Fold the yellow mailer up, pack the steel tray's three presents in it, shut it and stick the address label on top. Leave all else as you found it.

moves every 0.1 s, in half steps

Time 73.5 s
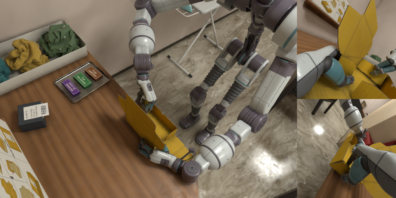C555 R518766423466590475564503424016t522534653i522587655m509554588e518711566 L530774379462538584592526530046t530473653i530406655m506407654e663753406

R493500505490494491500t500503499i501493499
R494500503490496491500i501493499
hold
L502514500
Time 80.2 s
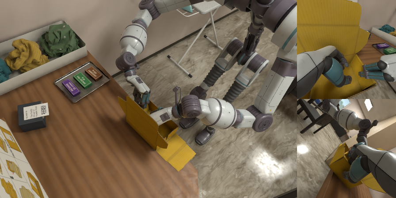C555 R517765424497583444572463442003t522543652i524577655m509556578e526717575 L527762408466582546576495565035t521470653i530414654m505414654e673757410

L473546533
L473540531
L474524529
L480510524
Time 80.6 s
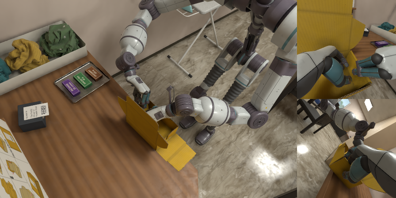C555 R517765424497583444572463442003t522543652i524577655m509556578e526717575 L521769414465582546576495565035t521470653i530414654m505414654e670759416

L481500521e487500504
L481500521e489496494
Rt502512497i502487496 L482502523e488494488
Rt501515496i502485495 L482502525e488494488
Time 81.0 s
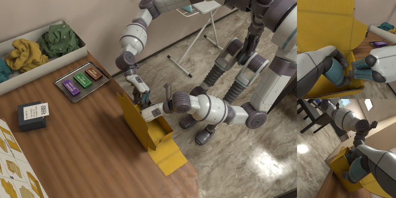C555 R517765425496583444572463441004t524541652i524575654m509556578e525716575 L518768417465582546575495566035t519470653i529414654m505414654e667758415

Rt501519494i502484494 L486504523e491496493
Rt501522493i503483494 Lt504501501i501501501
Rt501525491i503482493 Lt505501501i502501501
Rt501525491i503481493 Lt506500501
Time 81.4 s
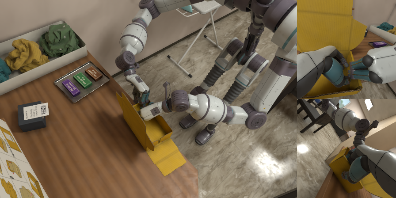C555 R516765425496583444572464441002t524541652i524572653m509556578e525716576 L517768418465582546575496566035t519470653i529415655m505414654e666757414

Ri503482493 Lt506500501
hold
hold
Lt506500500
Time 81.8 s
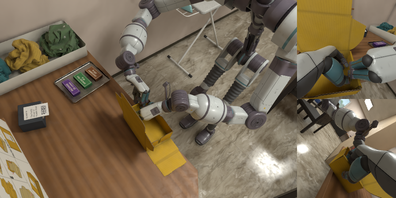C555 R516765425496583444572464441001t524542652i525571653m509556578e525716576 L517768419465582546575496566035t520470654i530415655m505414654e666758414

L495504507
hold
Lt506500500i500500499
hold
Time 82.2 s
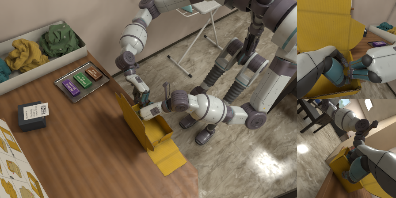C555 R516765425496583444572464441000t524542652i525570653m509556578e525716576 L517769419465582546576495565035t521470653i530415654m505414654e666758414

Rt501525491i503485494
R505504495
L500500502
Rt501525490 L511498492
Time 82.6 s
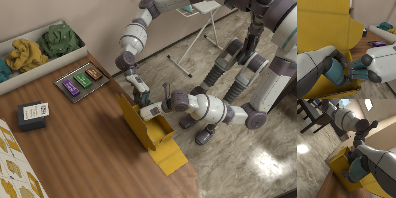C555 R517765425497583444572463441000t524544652i525570653m509556578e525716576 L517769419465582546576495565035t523470653i530414654m505414654e666758414

L516498489502498502500i500500501
Rt501524491i503483494 L508500499t502499500
Rt501522492i502482494 L496502515t500499500
Rt500516495i501488496 L488502522t497499500
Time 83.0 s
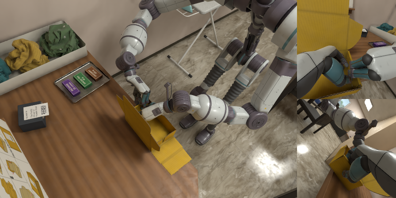C555 R517765425497583444572463441000t524545652i525571653m509556578e526717575 L518768419464581546575495566035t524469653i529414655m505414654e668758414

Rt500519493i501487495 L486504525t497500500
Rt502522492i503484494 L489504520
Rt502523491i503483493 L494504515500500500500i501501499
Rt501523491 L496504513500496500500e500500498
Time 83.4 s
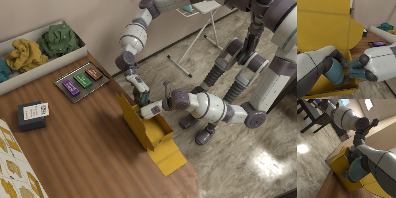C555 R516765425496583444572464441000t524544652i525570653m509556578e525716576 L517768420464582545574495567034t519468653i529413655m505414654e667758416

L498504512500492500500i501502499e501498496
L498504512500490500500t505503501e504500497
L498504512502490502500i502503500e503502504
L498504512502492502500t506504501e502504510
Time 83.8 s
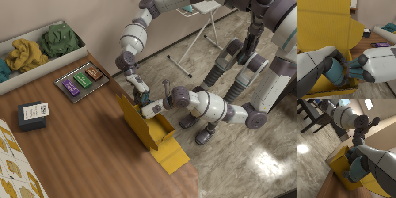C555 R516765425496583444572464441000t523544652i525570653m509556578e525716576 L517769420461582543569495572034t518468653i530413654m505414654e668758415

L496502513500494502500t507504501i501504500
Li501504500
Lt508505501
L496502511502500500500t509505501i501504499
Li501504499
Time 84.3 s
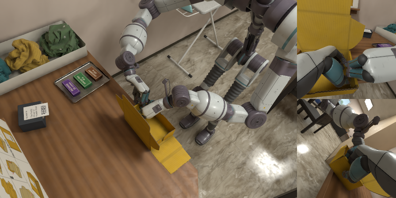C555 R516765425496583444572464441000t523544652i525570653m509556578e525716576 L518769420460582541567496574034t519469653i530414655m505414654e668758416

Lt509505501
R507502491502500502500t501521493i502487496 L502498502502502502500t510508501i500501499m500497500
R507506491512506510500t501517494i501491497 L523490470502510502500t510512501i500497500m500494500
R507508493521512517500t501514496i501493498e470460493 L544478438502516502500t510517501i500491500m500491500
